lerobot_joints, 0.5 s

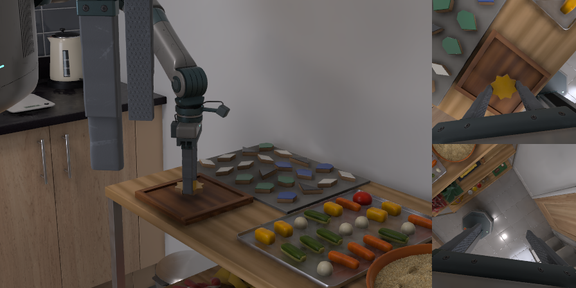R joints -2 120 8 124 118 -78 34, 405 -446 1331, 0 0 -100, 0 -100 0, 128. L joints 65 79 -110 120 59 -55 50, 355 464 911, 0 0 -100, -2 -100 0, 68. Torso joints 917. Base. Camera 521 -952 1487, -7 95 -32, 100 7 1
{"right_j1.pos": -2.3, "right_j2.pos": 119.5, "right_j3.pos": 8.4, "right_j4.pos": 124.4, "right_j5.pos": 117.8, "right_j6.pos": -78.0, "right_j7.pos": 34.2, "right_grip.pos": 100, "left_j1.pos": 65.2, "left_j2.pos": 79.4, "left_j3.pos": -110.5, "left_j4.pos": 120.0, "left_j5.pos": 59.3, "left_j6.pos": -55.2, "left_j7.pos": 50.2, "left_grip.pos": 53, "t1.pos": 916.8, "forward.pos": 0.0, "left.pos": 0.0, "turn_left.pos": 0.0}

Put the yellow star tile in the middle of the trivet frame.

{"right_j1.pos": -2.3, "right_j2.pos": 119.5, "right_j3.pos": 8.3, "right_j4.pos": 124.5, "right_j5.pos": 117.8, "right_j6.pos": -78.0, "right_j7.pos": 34.3, "right_grip.pos": 100, "left_j1.pos": 67.4, "left_j2.pos": 79.1, "left_j3.pos": -112.3, "left_j4.pos": 118.7, "left_j5.pos": 60.3, "left_j6.pos": -54.4, "left_j7.pos": 49.5, "left_grip.pos": 50, "t1.pos": 916.9, "forward.pos": 0.1, "left.pos": 0.1, "turn_left.pos": 0.0}
